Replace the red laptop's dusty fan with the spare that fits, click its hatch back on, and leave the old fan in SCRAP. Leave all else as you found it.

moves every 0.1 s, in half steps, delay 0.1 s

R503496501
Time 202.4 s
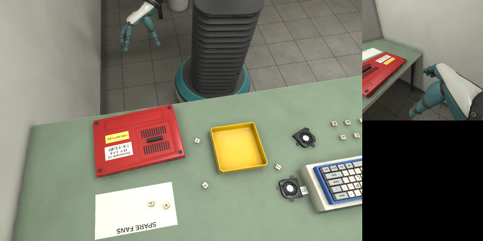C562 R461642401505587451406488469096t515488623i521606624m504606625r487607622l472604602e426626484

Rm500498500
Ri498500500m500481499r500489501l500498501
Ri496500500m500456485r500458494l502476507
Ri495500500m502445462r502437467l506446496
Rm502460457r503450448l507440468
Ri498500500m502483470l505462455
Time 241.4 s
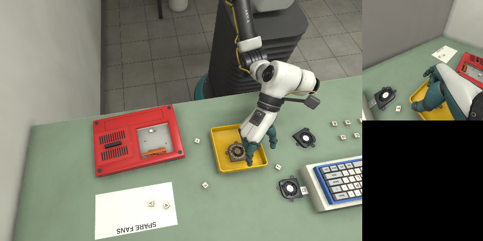C562 R555652303530587460420500440052t515501624i515592626m506544574r490540566l478539560e565662399

R532486476499464498500
R532492476499462498500
R532494476500462500500
R531500478500462500500
R532502476499464498500
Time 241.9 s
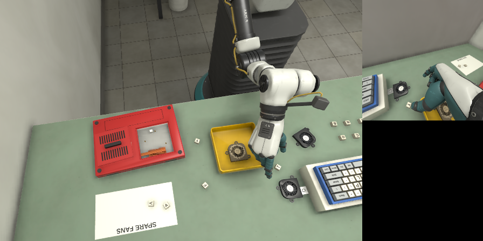C562 R564650296542587473445500416052t515501624i515592626m506544574r490540566l478539560e561658394

R531508475500464500500
R532510476500462500500
R532514476499462498500
R534514475497464499500
R534514475498464501500
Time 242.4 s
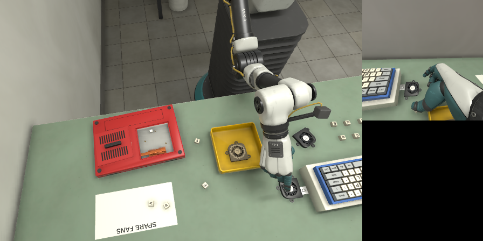C562 R573654290549587489477500403052t515501624i515592626m506544574r490540566l478539560e556654389

R534514475500462500500
R531514478500464500500
R528514481500470500500
R518520488499480498500
R509526496499490498500
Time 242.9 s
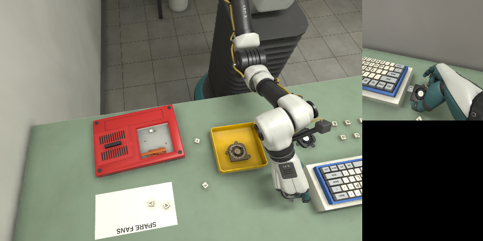C562 R581659284550587504508501400052t515501624i515592626m506544574r490540566l478539560e554644383

R503518501
hold
hold
R502496503
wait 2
R501508502
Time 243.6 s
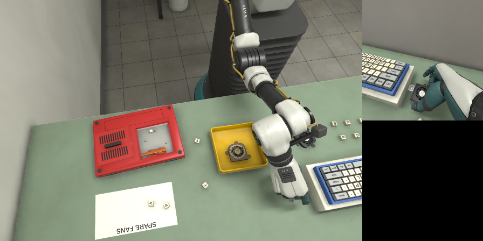C562 R581662283550586505510500401052t515501624i515592626m506544574r490540566l478539560e554643382

R503522501
R503530501
R503528501t500505500i500496500
R501526502
R502522503t500505500i500496500
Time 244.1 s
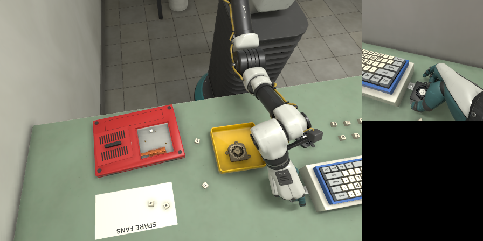C562 R581668283550586505510500401051t515502624i515591626m506544574r490540566l478539560e554645383

R502518503t500505500i500496500
R502514503t500505500i500496500
R501506502t500505500i500496500
Rt500504500i500496500
Rt500504500i500495500
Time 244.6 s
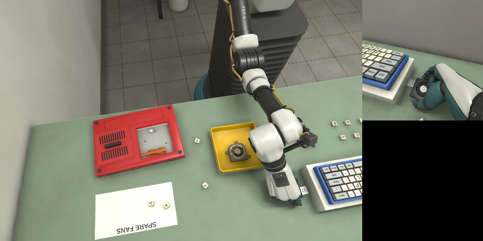C562 R582673283550586505510500401040t515509624i515585625m506544574r490540566l478539560e554646384

Rt499504500
Ri500495500
Rt500501500i501498500
Rt500506500i501494500m500500498r500500498l501500499
Rt500510499i501490499m500500497r500500497l501500497
Rm500500497
Rt499511499i500490499m500500497r500500497l501500497
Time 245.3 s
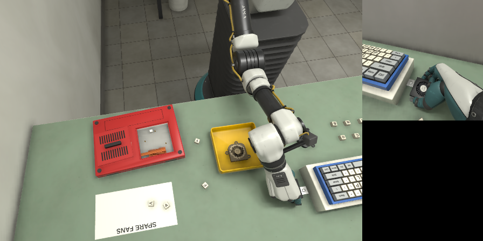C562 R581673283550586505510500401035t516512624i516581625m506544572r490540564l479539558e554646384

Ri500490499m500500497r500500497
Rt500511499m500500497r500500497l501500498
R501494504m500500497r500500497l500500498
R501478504
R498460504500502500500m500500497r500501497l500500498
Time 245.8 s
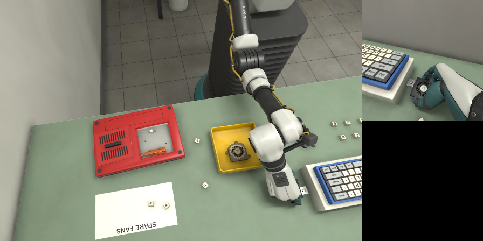C562 R581673283550586505510500401035t515512624i515581625m506544567r491540559l479539554e554646384

R481444508502510496500
R460446516506518491500m500500497l500501498
R440450525510524486500
R429452530512528485500m500501498r499501499l500501499
R424456530512530482500
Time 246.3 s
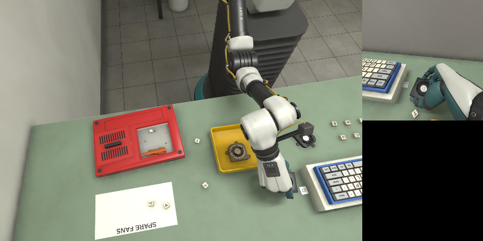C562 R572661286557582502496505400035t515512624i515581625m506544564r491541557l479540552e549649385

R424458530512532482500
R421462533512534485500r500502499l500501499
R418464535510534486500
R414470537507536488500
R413476538505536490500
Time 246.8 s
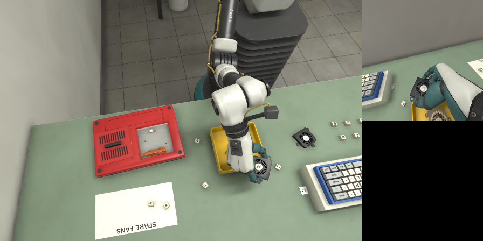C562 R551651294567574490468517407035t515512624i515581625m506545563r490543556l478541551e534655390

R411482539505536492500
R408486539502536496500
R406490540502538499500
R406494540500538500500
R405498541499538503500
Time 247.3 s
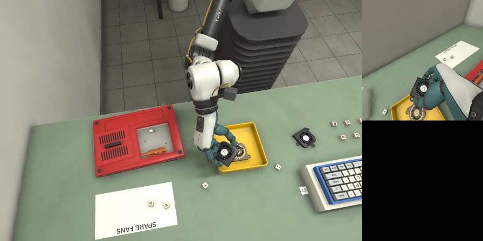C562 R526648303563571469439521424035t515512624i515581625m506545563r490543556l478541551e513659400

R403500542501538504500
R405504541503536508500
R406508540504536514500
R406514540508534519500
R410516538509532521500
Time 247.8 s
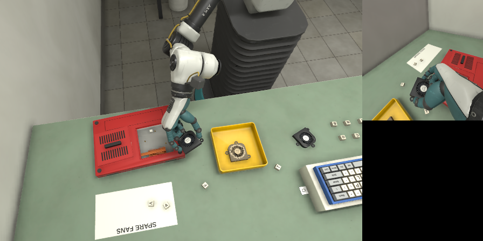C562 R500650313544576452416516449035t515512624i515581625m506545563r490543556l478541551e493657415

R412520536510530522500
R415522534510528522500
R429530530509522521500
R446536523507518517500
R471540514504510509500
